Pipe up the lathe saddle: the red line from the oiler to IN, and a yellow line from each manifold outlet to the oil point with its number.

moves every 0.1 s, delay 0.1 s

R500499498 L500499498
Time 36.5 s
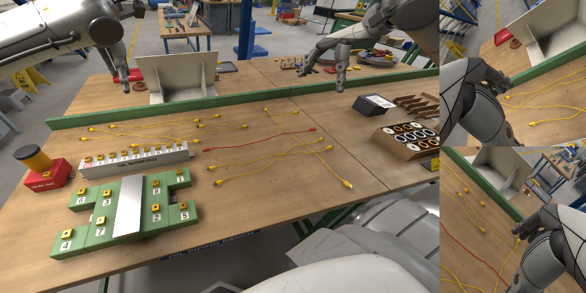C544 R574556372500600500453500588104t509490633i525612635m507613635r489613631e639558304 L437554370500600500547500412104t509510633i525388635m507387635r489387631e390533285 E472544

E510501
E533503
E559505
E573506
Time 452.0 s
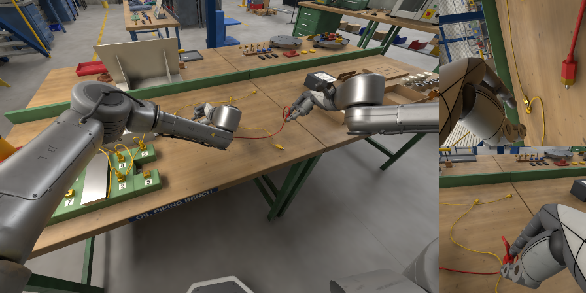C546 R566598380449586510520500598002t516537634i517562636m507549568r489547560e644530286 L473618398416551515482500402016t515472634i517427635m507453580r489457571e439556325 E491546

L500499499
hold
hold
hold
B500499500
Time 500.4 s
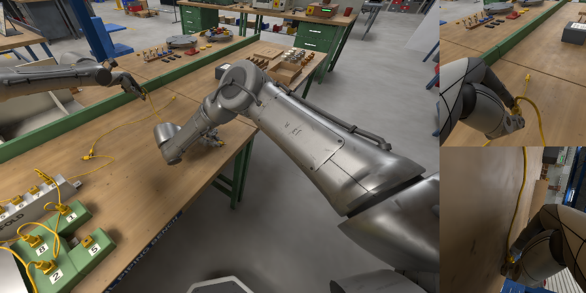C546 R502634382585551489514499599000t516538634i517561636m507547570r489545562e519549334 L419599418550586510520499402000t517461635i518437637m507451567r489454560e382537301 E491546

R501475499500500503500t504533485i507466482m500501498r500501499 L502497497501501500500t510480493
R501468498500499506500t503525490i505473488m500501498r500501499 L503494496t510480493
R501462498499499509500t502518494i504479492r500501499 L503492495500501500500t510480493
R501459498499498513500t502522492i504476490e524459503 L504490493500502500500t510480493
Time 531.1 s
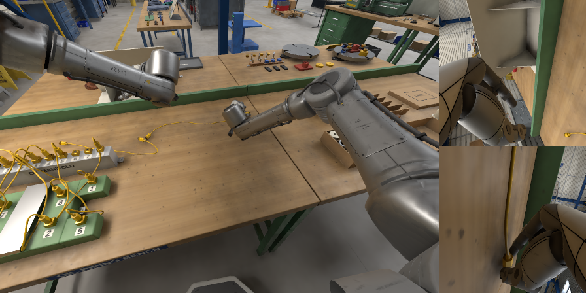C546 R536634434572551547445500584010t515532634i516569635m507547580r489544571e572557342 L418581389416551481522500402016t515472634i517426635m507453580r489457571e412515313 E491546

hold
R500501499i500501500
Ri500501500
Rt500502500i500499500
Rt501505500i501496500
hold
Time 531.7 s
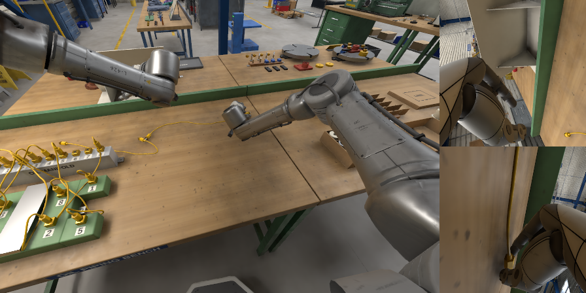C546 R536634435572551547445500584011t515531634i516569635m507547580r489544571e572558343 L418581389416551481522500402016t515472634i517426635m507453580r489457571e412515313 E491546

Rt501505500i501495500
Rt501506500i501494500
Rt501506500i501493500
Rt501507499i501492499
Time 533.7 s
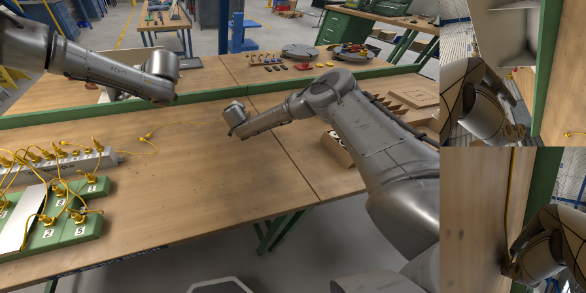C546 R536633434572551547445500584001t517539634i517563636m507548569r489546560e572557342 L418581389416551481522500402016t515472634i517426635m507453580r489457571e412515313 E491546

R501478496498501504500t502523491i504476490m500501498
R502476495497500506500t501518494i503481493e511480499
R502475493496500509500t502518493
R503477492494501511500t502520493i498479491m500500501
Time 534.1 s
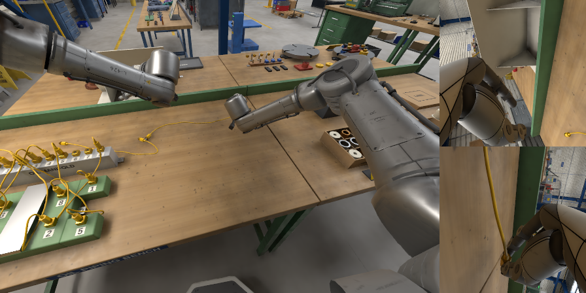C546 R537624433568558545446499584001t517539634i520563636m507549566r489547560e576550342 L418581389416551481522500402016t515472634i517426635m507453580r489457571e412515313 E491546

R504478491493501513500t502518494i503481493
R505478490492501515500t503522492i504478491
R506478489492501516500t503521493i504480492
R505478489491501516500t503524491i504476490e521481490
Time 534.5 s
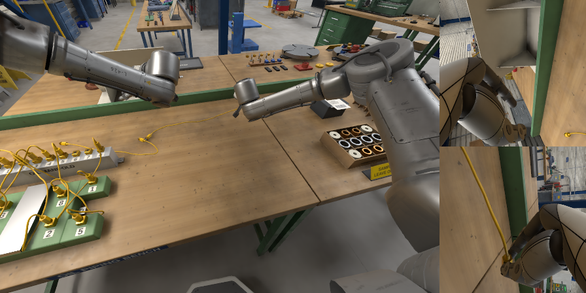C546 R538616429555575537447497585001t517539634i517563636m507549567r489547560e587541339 L418581389416551481522500402016t515472634i517426635m507453580r489457571e412515313 E491546

R505479489491501516500t503520493i503479492
R505479489491501517500t503524491i503475489
R506479488491501517500t503522491i504477490 L501500499
R507480487491501516500t503524491i501475489 L503503499
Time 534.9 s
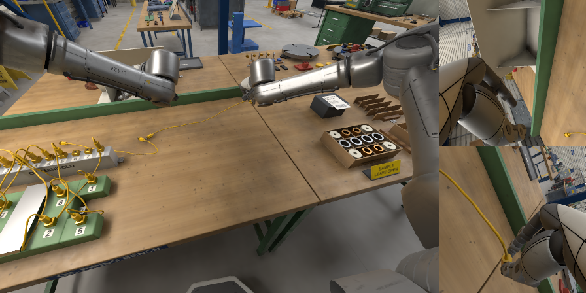C546 R539608424534590525449496586001t517539634i519563636m507549568r489547560e597533334 L418581389416551481522500402016t515472634i517426635m507453580r489457571e412515313 E491546

R508480486491502516500t504527489i504472487 L505505500
R509481485491502516500t504531486i504469484 L507508501
R509482484491502516500t505534484i503466482e518487485 L510511501
R510484482491502516500t506537481i507463479 L512514501
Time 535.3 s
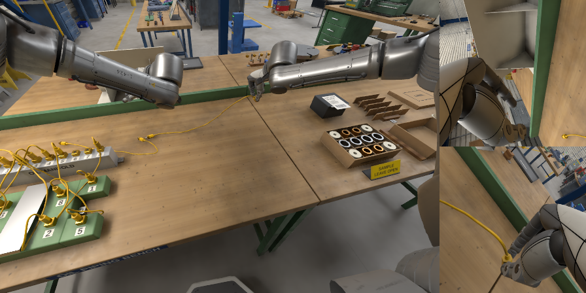C546 R542600418512599512452495588001t517539634i518562636m507549568r489547560e607528327 L421584389416551481522500402016t515472634i517426635m507453580r489457571e413517314 E491546

R511483481491502516500t506537481 L514516501
R512484480490502516500t506537482 L515518502
R512484480490503516500t506537482i508463480 L515518502
R511485480490503516500t506537482 L515517502
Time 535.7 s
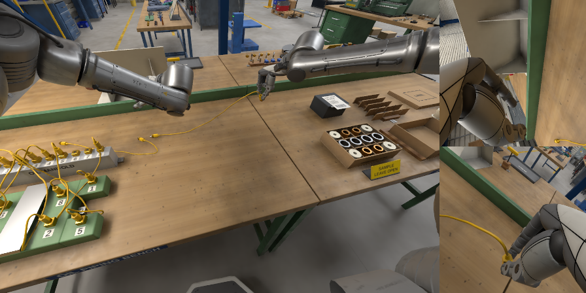C546 R546593409487599499456496590000t517539634i517562636m507549568r489547560e616524320 L427592391416551481522500402016t515472634i517426635m507453580r489457571e418522318 E491546

R510486480491502516500t506537482 L515518502
R509489481491502515500t506537482 L515518502e518516508
R507492483492502513500t506537482 L516518502e519516507
R502499486493501511500t506537482 L518521503e522520508
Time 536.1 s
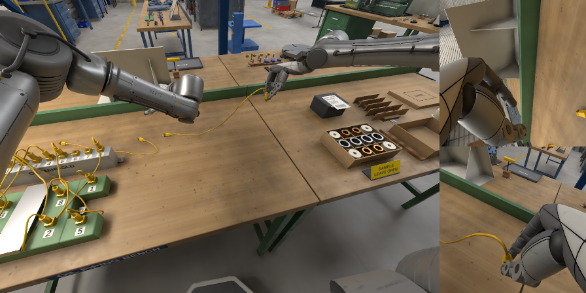C546 R550588401465593487460498592000t517539634i517562636m507549568r489547560e625524312 L434600392416551481522500402016t515472634i517426635m507453580r489457571e425529321 E491546

R498506488494501509500t506537482 L519525503
R494512491496501506500t505534484i507466482 L521526504
R492516493497500504500t504526489i505473488m500500499 L521526503
R490518495t503518494i503481493 L518522503
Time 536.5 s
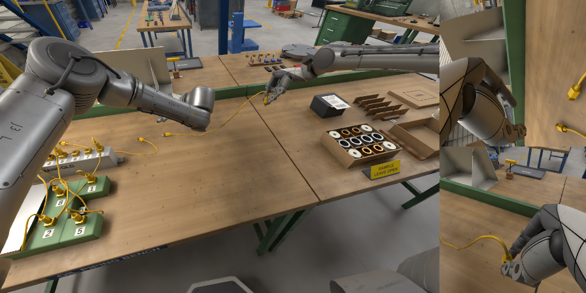C546 R548591397454587481462500592000t517539634i517562636m507549567r489547560e628527310 L443611395416551481522500403016t515472634i517426635m507453580r489457571e434538324 E491546

R490517498 L515518502
R492512498 L510512501
R495507498i503481493m500500501e494500506 L506508499
R497502498e496500504
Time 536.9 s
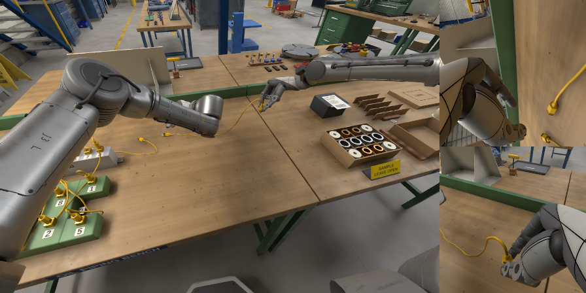C546 R545598396453586480462501592001t516538635i517563636m507549567r489547560e627530312 L449618396416551481522500403016t515472634i517426635m507453580r489457571e441546325 E491546

hold
L499499499
hold
hold
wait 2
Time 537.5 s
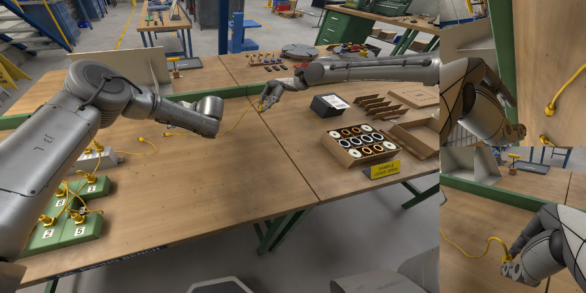C546 R545599396453586480462500592001t517538635i517563636m507549567r489547560e626529312 L450619396416551481522500402016t515472634i517426635m507453580r489457571e442547325 E491546

R498499498 L498499499
hold
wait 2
L496506497500503500500t500498500i499502500
L492514496500506500500t500496500i500502500
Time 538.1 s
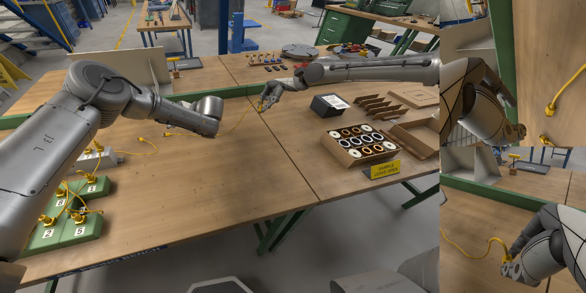C546 R544599396453586480462500592001t517538635i517563636m507549567r489547560e626529312 L449619396416551481522500402016t515472634i517426635m507453580r489457571e441547325 E491546

L489521496500508500500t501488497i501511497m500500498r500500498e489507500
L488526496500508499500t500499500i500501500m500500501r500500501e489510500
L492525497500505499500t500496499i501504499m500499500r500500499e497513500
R499499499 L496521498500502500500t501488497i502512497m500499498r500499497e502517500
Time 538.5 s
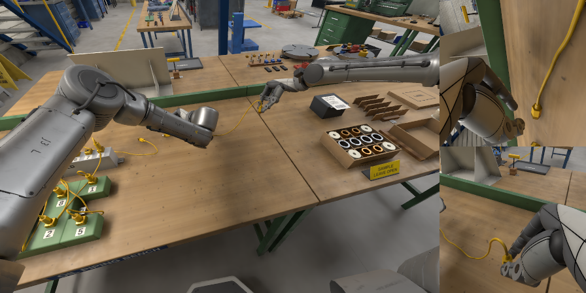C546 R544599396453586480462500592001t517538635i517563636m507549567r489547560e626529313 L446628395415551490511500401005t516464633i517433634m507454579r489457570e436549325 E491546

L500513499t500501500i500499500m500500501r500500501
L500508499t498508502i498493502r500500502
L499506498t498510502i498491502
Lt499506501
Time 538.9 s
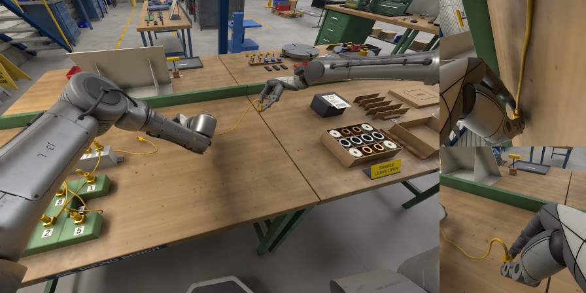C546 R544598396453586480462500592001t517538635i517563636m507549567r489547560e626529313 L445633395415551492510500400006t516465633i517433634m507453580r489457571e437553325 E491546

Li499496501
Li499496502
Lt500498500i499498501
Lt501494500i500502500
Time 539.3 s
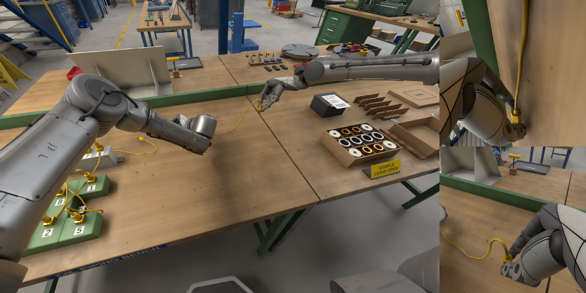C546 R544598396453586480462500592001t517538635i517563636m507549567r489547560e626529313 L445633396414551492510500400013t515471634i516431635m507453580r489456571e437553326 E491546

Li501505500
Lt501495500
Lt501494500i501505500
Lt501494500i501507500
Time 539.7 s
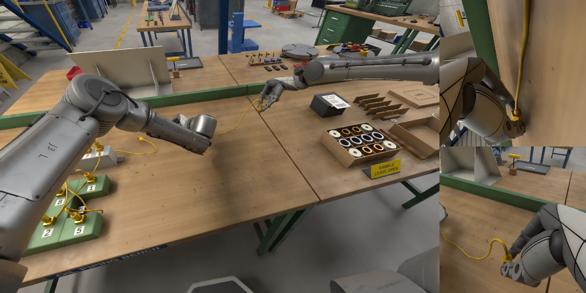C546 R544598396453586480462500592001t517538635i517563636m507549567r489547560e626529313 L445633396414551492510500400008t516467635i516433636m507453580r489456571e437553326 E491546

Lt501493500i501507500
Lt501492499i501509499
Lt501496499
Lt502486495i503516494m500500498r500500499
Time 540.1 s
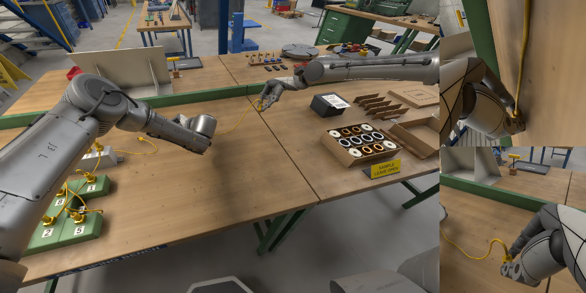C546 R544598396453586480462500592001t517538635i517563636m507549567r489547560e626529313 L445633396414551492510500400004t516465636i517435637m507453580r489456571e437553326 E491546

Lt503475490i505526489m500500496r500500497
Lt504468487i507532485
Lt503470487i506531485m500500496r500500497
Lt503470487m500500497r500500497
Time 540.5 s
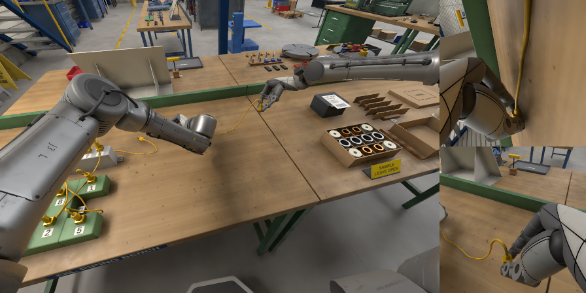C546 R544598396453586480462500592001t517538635i517563636m507549567r489547560e626529313 L445633396414551492510500400001t516463635i517437636m507453577r489456569e437553326 E491546

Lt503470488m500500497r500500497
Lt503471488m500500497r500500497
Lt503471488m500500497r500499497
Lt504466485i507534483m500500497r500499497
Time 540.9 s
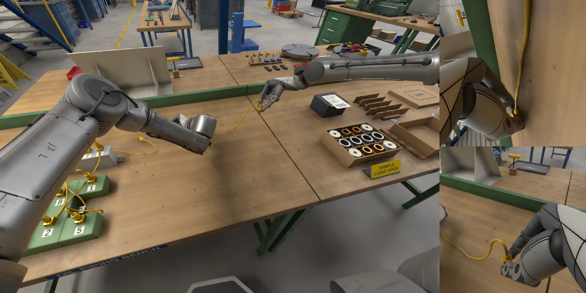C546 R544598396453586480462500592001t517538635i517563636m507549567r489547560e626529313 L445633396414551492510500400001t516462635i517438636m507453573r489456565e437553326 E491546

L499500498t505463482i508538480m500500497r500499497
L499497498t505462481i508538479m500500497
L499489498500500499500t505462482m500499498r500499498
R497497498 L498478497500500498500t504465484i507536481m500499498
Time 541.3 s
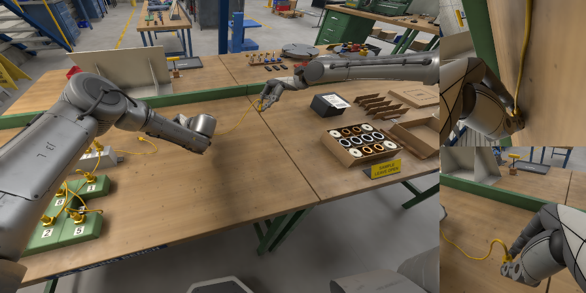C546 R544598396453586480462500592001t517538635i517563636m507549567r489547560e626529312 L445633395415551492510500400000t517462634i517438636m507453569r489455561e437552325 E491546

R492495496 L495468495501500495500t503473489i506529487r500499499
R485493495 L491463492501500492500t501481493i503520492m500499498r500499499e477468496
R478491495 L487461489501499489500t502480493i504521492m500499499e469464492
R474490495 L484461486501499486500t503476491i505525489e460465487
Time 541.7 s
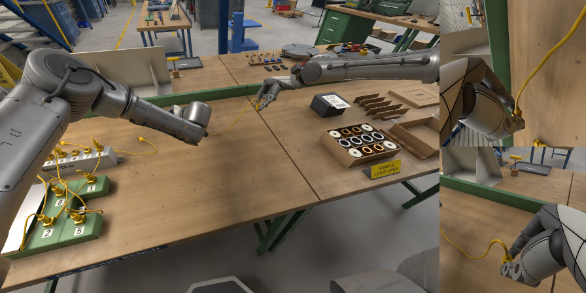C546 R540597395453586480462500592001t517538635i517563636m507549567r489547560e625528313 L443620393419559493509500400001t516462634i517438636m507451567r489453560e429542324 E491546

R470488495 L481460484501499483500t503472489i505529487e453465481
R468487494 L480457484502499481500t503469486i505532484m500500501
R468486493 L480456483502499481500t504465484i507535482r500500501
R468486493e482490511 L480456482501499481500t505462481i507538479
